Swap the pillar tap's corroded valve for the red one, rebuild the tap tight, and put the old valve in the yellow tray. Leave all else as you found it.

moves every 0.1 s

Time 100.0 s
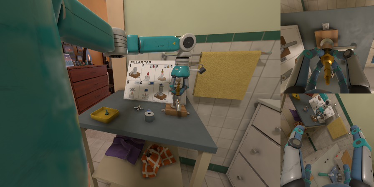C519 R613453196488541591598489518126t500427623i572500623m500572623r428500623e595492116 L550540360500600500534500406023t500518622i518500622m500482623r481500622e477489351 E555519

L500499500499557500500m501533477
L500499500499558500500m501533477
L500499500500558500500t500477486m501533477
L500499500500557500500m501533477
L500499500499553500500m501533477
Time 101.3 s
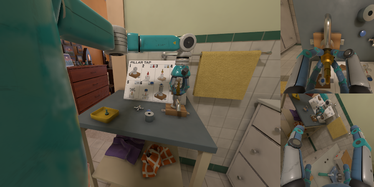C519 R613453196488541591598489518126t500427623i572500623m500572623r428500623e595492116 L550540360500600500415500447026t500520623i520500623m500480623r480500623e478487351 E555519

L499499499500499500500t500503500i503500500m500497500r497500500
Lt500503500i503500500m500496500r497500500
L499499499500495500500t500505500i505500500m500494500r494500500
L500499499501475500500r496500500e500505499
L500499500501454500500
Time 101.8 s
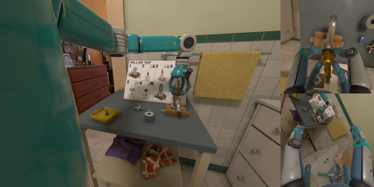C519 R613453196488541591598489518126t500427623i572500623m500572623r428500623e595492116 L550540359500600500431500427038t500526623i525500623m500474623r474500623e477488351 E555519

L499499500500445500500
L499498500500443500500
L499497499501442500500
L499498499501441501500
L499499500500442500500
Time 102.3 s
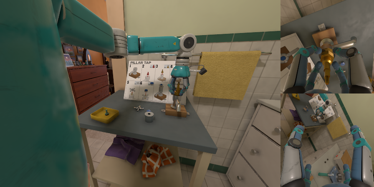C519 R613453196488541591598489518126t500427623i572500623m500572623r428500623e595492116 L550540359500600500532500405040t500526623i526500623m500473623r474500623e477489351 E555519

L500499500500442500500
L499498500501442500500
L499498499501442500500
L499498499500442500500
L500498500500442500500
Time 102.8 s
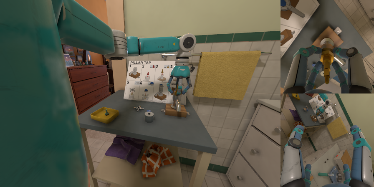C519 R613453196488541591598489518126t500427623i572500623m500572623r428500623e595492116 L550540360500600500599500484040t500526623i526500623m500473623r474500623e477491351 E555519

L500498500500442501500
L500499499500442501500
L499499499501442500500
L499498500501442500500
L499498500500442500500
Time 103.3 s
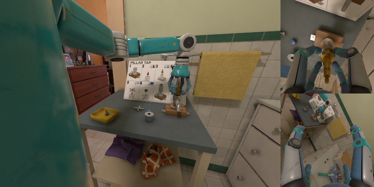C519 R613453196488541591598489518126t500427623i572500623m500572623r428500623e595492116 L550540360501600500560500580040t500526623i526500623m500473623r474500623e477492351 E555519

L499499499500441501500e501509498
L499499500500441501500
L500498500501442500500
L500498499501442500500
L499498499500442500500
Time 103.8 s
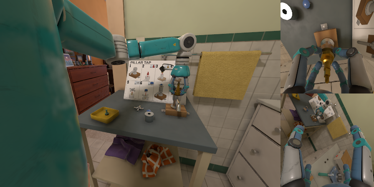C519 R613453196488541591598489518126t500427623i572500623m500572623r428500623e595492116 L550540359500600500457500590040t500526623i526500623m500473623r474500623e478495350 E555519

L499498500500442500500
L500498500500446501500
L500499500500466501500
hold
L499499499500498500500
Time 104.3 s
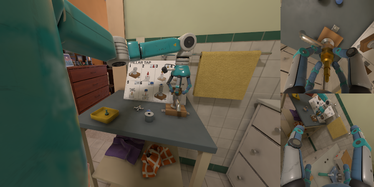C519 R613453196488541591598489518126t500427623i572500623m500572623r428500623e595492116 L550540360500600500412500548040t500526623i526500623m500473623r474500623e478497349 E555519

hold
hold
Lt500497500i497500500m500504500r503500500
Lt500492500i493500500m500508500r507500500
Lt500494498i491500497m500509497r508500497
L499498500500499500500t500498500i498500500m500502500r501500500
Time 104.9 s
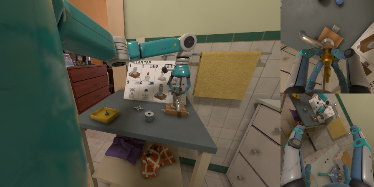C519 R613453196488541591598489518126t500427623i572500623m500572623r428500623e595492116 L550540359500600500412500547028t500521622i521500622m500480622r479500622e478497349 E555519

Li499500501m500504501r501500501
Lt500494498i492500497m500509497r508500497
L499498500500501500500t500485493i479500489m500521489r521500490
L499499500500505500500t500483492i477500487m500523486r523500487
L499499500500525499500i477500487
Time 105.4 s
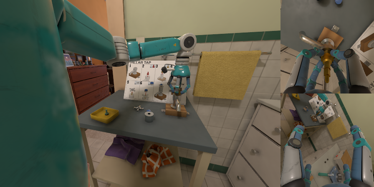C519 R613453196488541591598489518126t500427623i572500623m500572623r428500623e595492116 L550540359500600499416500554024t500519622i519500622m500482622r481500621e478497349 E555519

L499498500500546499500t500485492m500523487
L499498500500556499500t500484492i477500487m500523486r522500488
L500498500500558500500t500484491m500524485r523500487
L500498500500558500500t500483490i475500485m500526484r524500486
L499498500500558499500t500481489i473500483m500527482r526500484
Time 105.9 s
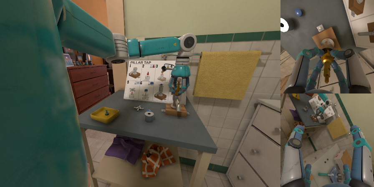C519 R613453196488541591598489518126t500427623i572500623m500572623r428500623e595492116 L550540360500600500504500600024t500519622i519500622m500482622r481500621e478494350 E555519

L499498500499559499500t500479488i471500481m500530480r528500482
L500498500500559500500m500530479r529500481
L500498499500558500500
L500498499499558499500
L500498500499558499500
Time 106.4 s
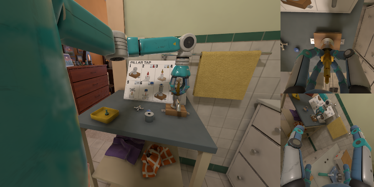C519 R613453196488541591598489518126t500427623i572500623m500572623r428500623e595492116 L550540360500600500590500543023t500518622i519500621m500482622r481500621e478492351 E555519

L500498499500559499500
L500498499500559500500
L500498499499558500500
L500498499499558500500
L500498499499559499500
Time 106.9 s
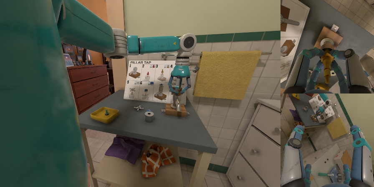C519 R613453196488541591598489518126t500427623i572500623m500572623r428500623e595492116 L550540360500600500580500440023t500518622i519500621m500482622r481500621e478490351 E555519

L500498499500559499500
L500498499500558500500
L500498499499558500500
L500498499499558500500
L500498499500559499500e500502500
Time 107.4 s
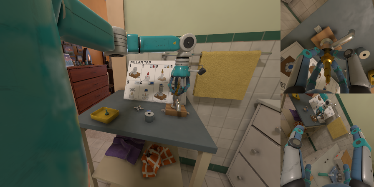C519 R613453196488541591598489518126t500427623i572500623m500572623r428500623e595492116 L550540360500600500483500401023t500518622i519500621m500482622r481500621e477488351 E555519

L500498499500559500500
L500498499499558500500
L500498499499554500500
L499498499500534500500
L499498499500513500500
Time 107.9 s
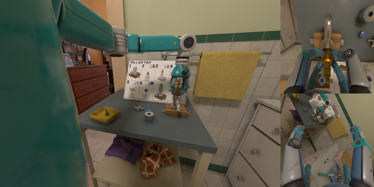C519 R613453196488541591598489518126t500427623i572500623m500572623r428500623e595492116 L550540360500600500415500447023t500518622i519500621m500482622r481500621e477488351 E555519

hold
hold
Lt500484491i477499487m500523486r522499487
L499498499500499500500t500494498i492500497m500509497r508500497
Lt500501500i501500500m500499500r499500500
Lt500502500i502500500m500498500r498500500
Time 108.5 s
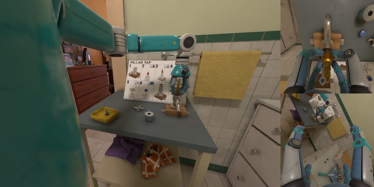C519 R613453196488541591598489518126t500427623i572500623m500572623r428500623e595492116 L550540360500600500415500447027t500520622i520500622m500480623r480500622e477488351 E555519

L499499499500499500500t500503500i503500500m500497500r497500500
L500499499500495500500t500504500i504500500m500497500r497500500
L499499500501475500500t500506500i506500500m500493500r494500500
L499498500501453500500t500505501i505500501r494500501
L499498500500442500500t500504501i504500501r496500501
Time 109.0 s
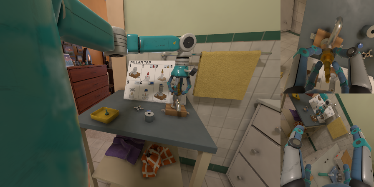C519 R613453196488541591598489518126t500427623i572500623m500572623r428500623e595492116 L550540360500600500449500414040t500527623i526500622m500473623r473500622e477488351 E555519

L499499499500440500500
L499499499500440501500
L500498500501441501500i501500500
L500498500501441500500
L500498500501440500500
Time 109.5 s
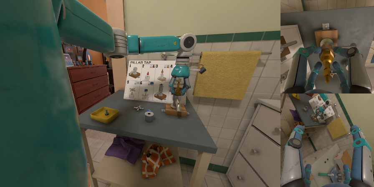C519 R613453196488541591598489518126t500427623i572500623m500572623r428500623e595492116 L550540359500600500555500416043t500528623i528500623m500472623r472500623e478489351 E555519

L499499500500440500500
L499499500500440500500
L499499500501440500500
L499499499501441501500
L499499499500441501500
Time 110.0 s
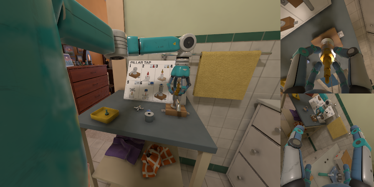C519 R613453196488541591598489518126t500427623i572500623m500572623r428500623e595492116 L549540360500600500599500512043t500528623i528500623m500472623r472500623e477491351 E555519

L500498499500444500500e500506499
L500498499501465500500
L499499500501488500500
L499498500500498500500
hold
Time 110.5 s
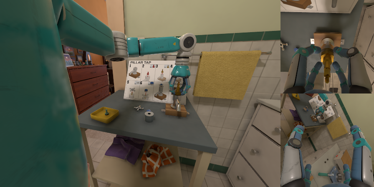C519 R613453196488541591598489518126t500427623i572500623m500572623r428500623e595492116 L549540360500600500585500553043t500528623i528500623m500472623r472500623e477492351 E555519

Lt500496500i496500500m500503500r504500500
Lt500489500i489500500m500511500r511500500
hold
Lt500492497i489500496m500511497r512500496
L499499499500499500500t500482490i475500485m500525486r526500485
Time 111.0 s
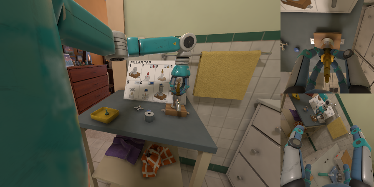C519 R613453196488541591598489518126t500427623i572500623m500572623r428500623e595492116 L550540360500600500585500553026t500520623i520500623m500480623r480500623e478492351 E555519

Lt500473480i463500471m500536472r537500470
Lt500472480i462500470m500537471r538500469
L499498499500501500500t500472480i463500470m500536471r538500469
L499497499500505500500i463500470m500536471
L499497499500521500500
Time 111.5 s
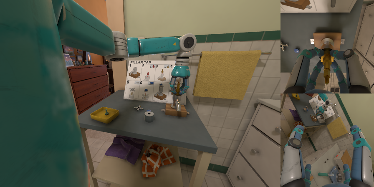C519 R613453196488541591598489518126t500427623i572500623m500572623r428500623e595492116 L549540359500600500588500547023t500518622i518500622m500482621r482500622e478492351 E555519

L499497499500539499500
L499497499500547499500
L499497499500549500500
L499497499500549500500
L499498499499549499500
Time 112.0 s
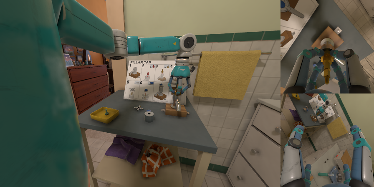C519 R613453196488541591598489518126t500427623i572500623m500572623r428500623e595492116 L549540359500600500593500462023t500518622i518500622m500482621r482500622e477490351 E555519

L499498499499550499500
L499497499500550500500
L499497499500549500500
L499498499499548500500
L499498499499543500500
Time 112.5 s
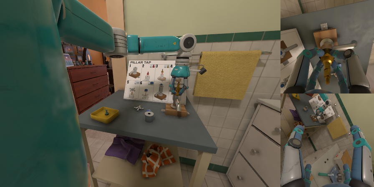C519 R613453196488541591598489518126t500427623i572500623m500572623r428500623e595492116 L549540359500600500527500404023t500518622i518500621m500482621r482500622e477489351 E555519

L499498499500536499500
L499498499500527499500
L499497499500519500500
L500497499500510501500
L500498499500504500500
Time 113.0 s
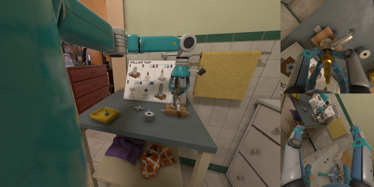C519 R613453196488541591598489518126t500427623i572500623m500572623r428500623e595492116 L550540359500600500492500400023t500518622i518500621m500481621r482500622e477488351 E555519

hold
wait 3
Lt500485492i479500488m500522488r522500488
Lt500501500i499500500m500501500r501500500
L499498499500502500500t500501500i501500500m500499500r499500500
L499498499t500502500i502500500m500498500r498500500
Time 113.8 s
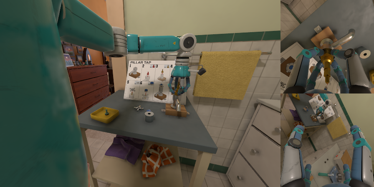C519 R613453196488541591598489518126t500427623i572500623m500572623r428500623e595492116 L550540359500600500492500400028t500520622i520500622m500479622r480500623e477488351 E555519

L500497500t500503500i503500500m500497500r497500500
L500494500t500508500i508500500m500493500r492500500
L499484500500500500500t500513500i513500500m500487500r486500500
L498473500t500511501i511500501m500489501r489500501
L499467500
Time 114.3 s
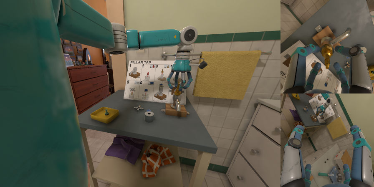C519 R613453196488541591598489518126t500427623i572500623m500572623r428500623e595492116 L550532359500600500491500400052t500533623i532500623m500468623r468500623e477485352 E555519

L499467500i504500501
L495471498500498500500r499500500
L489476495500495500500
L474482488500487500500
L458488481500478500500
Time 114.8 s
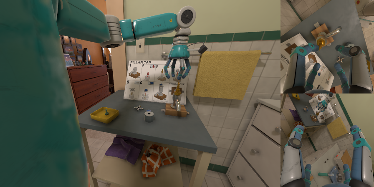C519 R613453196488541591598489518126t500427623i572500623m500572623r428500623e595492116 L541520356501600500505500400055t500534623i534500623m500466623r466500623e472479353 E555519

L449500476500470500500
L448511475500464500500
L453524477500461500500
L460535480500461500500
L469546485499462500500
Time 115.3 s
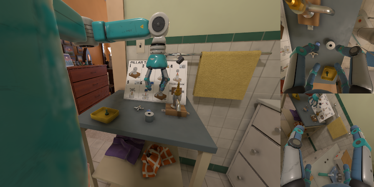C519 R613453196488541591598489518126t500427623i572500623m500572623r428500623e595492116 L517532345501600501567500426055t500534623i534500623m500466623r466500623e447479355 E555519

L479552489499465500500
L488548494499473501500
L495539497499482501500
L498522498500491500500
L499507499
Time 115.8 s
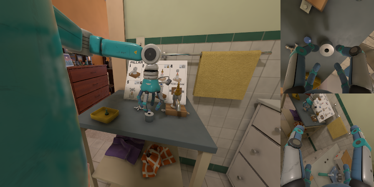C519 R613453196488541591598489518126t500427623i572500623m500572623r428500623e595492116 L513552342500600500589500455055t500534623i534500623m500466623r466500623e442487354 E555519

hold
hold
L500507501
L500516501
L500521500
L500520500
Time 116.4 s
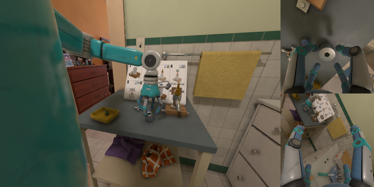C519 R613453196488541591598489518126t500427623i572500623m500572623r428500623e595492116 L513558343500600500589500454055t500534623i534500623m500466623r466500623e443491354 E555519

L499515500
L499508500
L500503499
hold
hold
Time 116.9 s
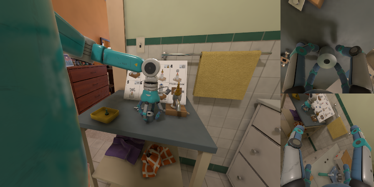C519 R613453196488541591598489518126t500427623i572500623m500572623r428500623e595492116 L513563343500600500589500454055t500534623i534500623m500466623r466500623e443493354 E555519

hold
L499499500500499500500t500495500i495500500m500505500r505500500
hold
Lt500495500i495500500m500505500r505500500
L500499500t500495500i495500500m500505500r506500500
Lt500495500i495500500m500505500r505500500
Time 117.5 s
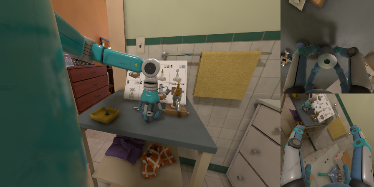C519 R613453196488541591598489518126t500427623i572500623m500572623r428500623e595492116 L513564343500600500589500455042t500527623i528500623m500472623r472500623e443493354 E555519

Lt500495500i495500500m500505500r506500500
Lt500495500i495500500m500505500r503500500
Lt500499499i498500499m500502499r502500499
Lt500493497i490500496m500511496r511500496
L499496500t500487494i482500491m500519491r520500491
L500480500500501500500t500488495i483500493m500518493r518500492
L501461501500503499500r517500493
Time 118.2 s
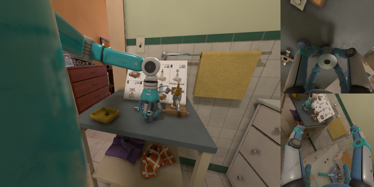C519 R613453196488541591598489518126t500427623i572500623m500572623r428500623e595492116 L513561343500600500589500455036t500524623i525500623m500475623r475500623e443492354 E555519

L504448502500504500500t500488495i483500493m500517493r518500492
L508442504500505500500t500487494i481500492m500520491r520500491
L514442507500506500500t500485493i479500490m500522490r522500489
L520444511500506500500i478500490m500523489r523500489
L529449514500506500500t500485493
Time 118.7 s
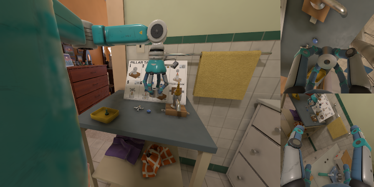C519 R613453196488541591598489518126t500427623i572500623m500572623r428500623e595492116 L519531346501600500584499446036t500524622i524500623m500475623r475500623e447480355 E555519

L536456517500507500500
L543467520500507500500
L548478522500506500500
L546490521500504500500
L539501519500503500500
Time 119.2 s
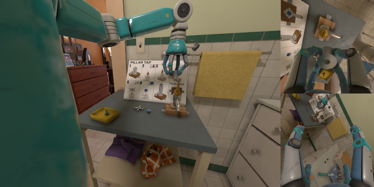C519 R613453196488541591598489518126t500427623i572500623m500572623r428500623e595492116 L542516356500600499578499437036t500524622i524500623m500475623r475500623e471478353 E555519

L524511512501502500500
L510519505
L502523501
L500523500
L499515499
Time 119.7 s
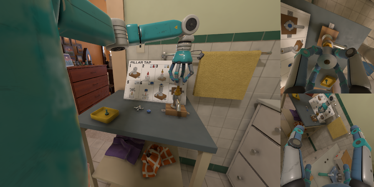C519 R613453196488541591598489518126t500427623i572500623m500572623r428500623e595492116 L549526360500600500577500436036t500524622i524500623m500475623r475500623e478483351 E555519

L499506499
hold
hold
hold
L500502500
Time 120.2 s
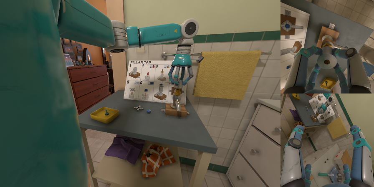C519 R613453196488541591598489518126t500427623i572500623m500572623r428500623e595492116 L549528360500600500577500436036t500524622i524500623m500475623r475500623e478484352 E555519

L500506499
L500508499
L500509499
L500510499
L499509499
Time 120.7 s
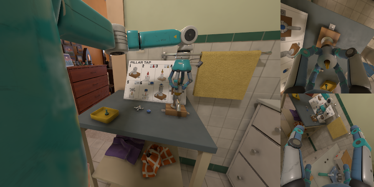C519 R613453196488541591598489518126t500427623i572500623m500572623r428500623e595492116 L550534360500600500577500436036t500524622i524500623m500475623r475500623e478486351 E555519

L499509499
L499508499
L499505499
hold
hold
L500499500t500488496i483500493m500518493r518500493
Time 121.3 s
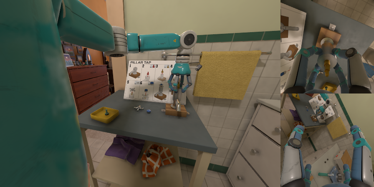C519 R613453196488541591598489518126t500427623i572500623m500572623r428500623e595492116 L550537360500600500577500436035t500524622i524500622m500475623r476500623e477488351 E555519

L500499500500499500500t500496499i494500498m500506498r506500498
Lt500501500i501500500m500499500r499500500
Lt500502500i502500500m500498500r498500500
L499498500t500503500i503500500m500497500r497500500
L499495500t500504500i504500500m500496500r496500500
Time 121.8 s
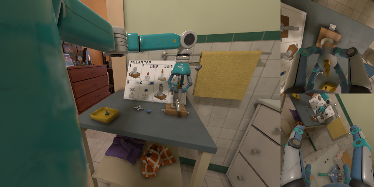C519 R613453196488541591598489518126t500427623i572500623m500572623r428500623e595492116 L550537360500600500577500436042t500527623i527500623m500472623r472500623e478488351 E555519

L499484500t500505500i505500500m500495500r495500500
L499473500m500497500
L500468500
L499469499500499500500t500501500
L494474501500497500500
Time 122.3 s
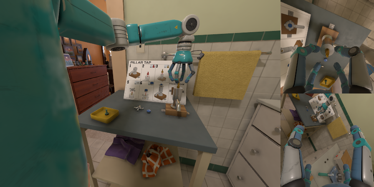C519 R613453196488541591598489518126t500427623i572500623m500572623r428500623e595492116 L549524360500600500578500437050t500531623i532500623m500468623r468500623e478482352 E555519

L485479503501494499500
L469486505503487497500
L453493507505479495500
L445502508506471493500
L444509508505467491500
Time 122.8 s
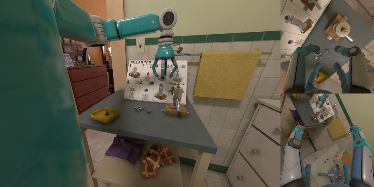C519 R613453196488541591598489518126t500427623i572500623m500572623r428500623e595492116 L528521364508599509595495470050t500532623i532500623m500468623r468500623e456478355 E555519

L447517508502464492500
L451525507499463494500
L457533507495463498500
L463540506491463501500
L472547505490466504500
